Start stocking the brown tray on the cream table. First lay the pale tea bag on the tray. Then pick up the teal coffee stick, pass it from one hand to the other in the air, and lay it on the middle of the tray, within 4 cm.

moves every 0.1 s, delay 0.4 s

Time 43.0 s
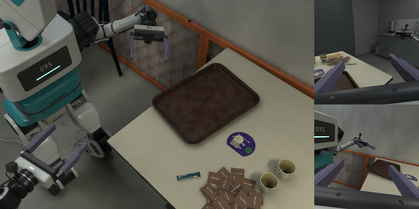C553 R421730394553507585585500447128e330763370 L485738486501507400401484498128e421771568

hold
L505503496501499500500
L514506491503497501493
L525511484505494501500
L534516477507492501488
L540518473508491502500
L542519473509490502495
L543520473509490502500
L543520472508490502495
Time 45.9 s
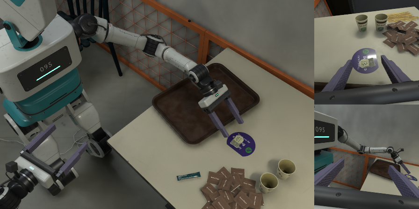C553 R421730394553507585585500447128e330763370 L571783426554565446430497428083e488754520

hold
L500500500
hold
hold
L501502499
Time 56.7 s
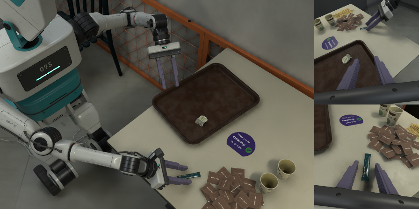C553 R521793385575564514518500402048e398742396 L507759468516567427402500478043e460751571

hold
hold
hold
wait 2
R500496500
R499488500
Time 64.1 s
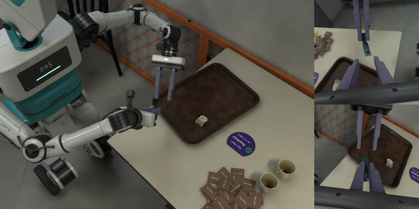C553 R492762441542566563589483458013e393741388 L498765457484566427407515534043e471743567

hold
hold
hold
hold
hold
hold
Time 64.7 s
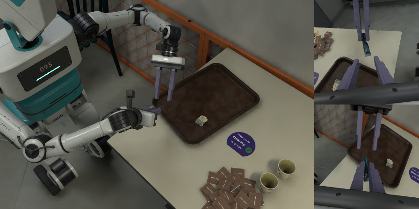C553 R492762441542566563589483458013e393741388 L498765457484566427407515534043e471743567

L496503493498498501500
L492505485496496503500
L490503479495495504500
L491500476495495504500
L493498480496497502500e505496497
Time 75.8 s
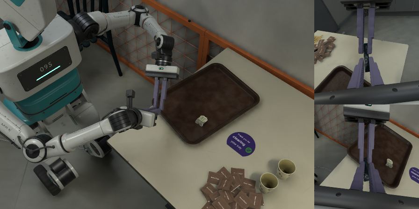C553 R492762441542566563589483458013e393741389 L493766445487558420404512524014e472744565

hold
hold
hold
R500500500500500500527
hold
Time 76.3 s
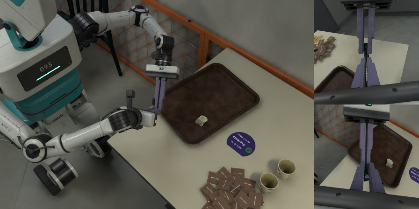C553 R492762441542566563589483458013e393741389 L493766445487558420404512524005e472744565

hold
hold
hold
hold
R499498499
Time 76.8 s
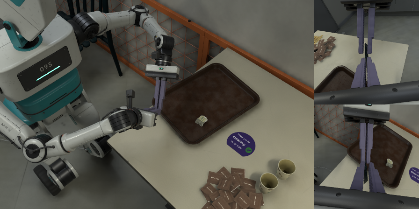C553 R492762441542566563589483458021e393741389 L493766445487558420404512524005e472744565

R497492496
R493484490
R487476482
R483472475
R483473473
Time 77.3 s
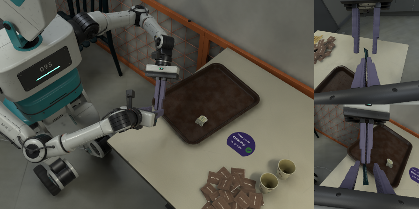C553 R492761440542566563589483458040e393741388 L493766445487558420404512524005e472744565

R485479475
R489485481499500500500
R493491489
R497496495
hold
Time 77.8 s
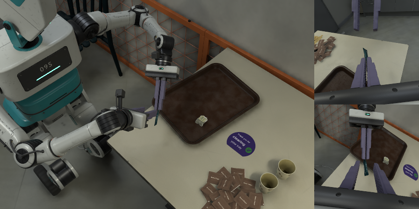C553 R485749430542566562589482458040e389737381 L493766445487558420404512524005e472744565

hold
hold
L507502505500496501500
R500500500 L515504511500492501500
L523506518500488502500
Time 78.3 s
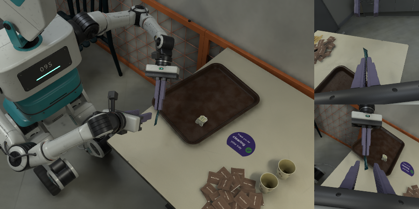C553 R481745424542566562589482458040e386735377 L493766445487558420404512524005e472744565

L530507524500485502500
L534509527500483502500
L536509528500482502500
L536509528500481502500
L536509528500481502500
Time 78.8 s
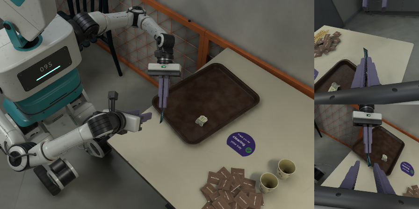C553 R481745424542566562589482458040e386735377 L500767449495558419401510513005e468747568

L535509528500482503500
L535509528500482503500
L535511527500482502500
L534514525500482502500
L529520519500484502500
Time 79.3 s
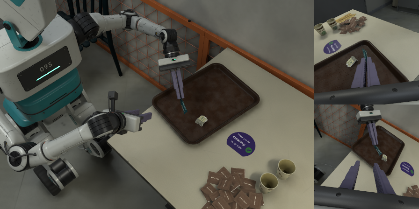C553 R481744424542566562589482458040e386735377 L521773466523558422403505476005e456755571

L523526511500486501500
L515526504501490501500
L508522500500494501500
L504516499500496500500
L502510498
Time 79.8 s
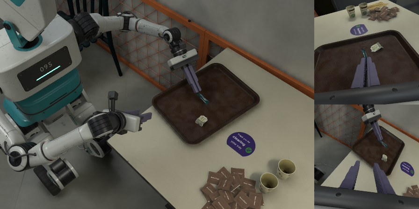C553 R481745424542566562589482458040e386735377 L538780478542559431414500448005e454757571

L500505498
hold
hold
hold
hold
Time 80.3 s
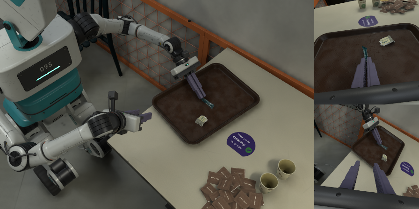C553 R481745424542566562589482458040e386735377 L543791478549560437421500439005e453760569

hold
L500500500500500500539
hold
hold
hold
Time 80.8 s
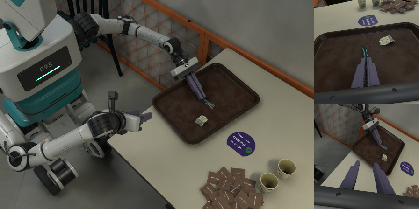C553 R481745424542566562589482458040e386735377 L543791478549560437421500439005e453761569

hold
hold
L500498501
L498492503
L494484506
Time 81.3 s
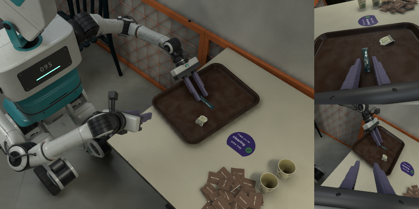C553 R481745424542566562589482458040e386735377 L543791478549560437421500439044e453761569

L488475510501500501500
L483470513502500502500
L477468515503500503500
L473470516504500503500
L474474514504500503500
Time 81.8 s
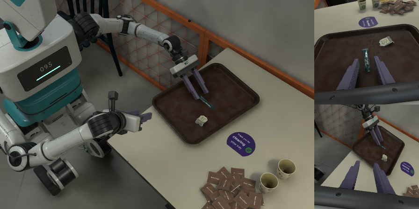C553 R481745424542566562589482458040e386735377 L542787480549560437421500439044e452760570

L478479511503500503500
L484486508503500503500
L490491506
L495496503
hold
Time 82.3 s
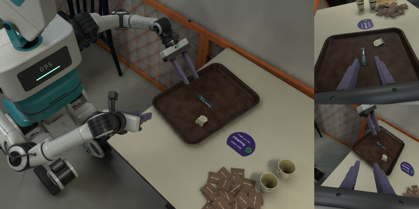C553 R481744424542566562589482458040e386735377 L528770489547566441421500438044e447756576

hold
hold
hold
hold
hold
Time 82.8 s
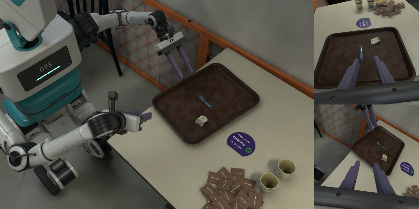C553 R481745424542566562589482458040e386735377 L525766491545568442421500438044e446755576

hold
hold
hold
hold
hold
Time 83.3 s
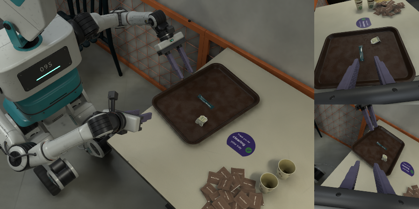C553 R481745424542566562589482458040e386735377 L525766491545568442421500438044e446755576

hold
hold
hold
hold
hold
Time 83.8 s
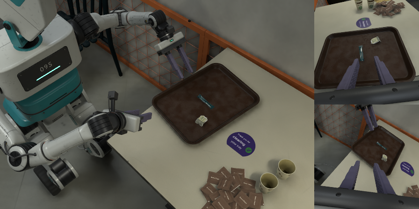C553 R481745424542566562589482458040e386735377 L525766491545568442421500438044e446755576

done
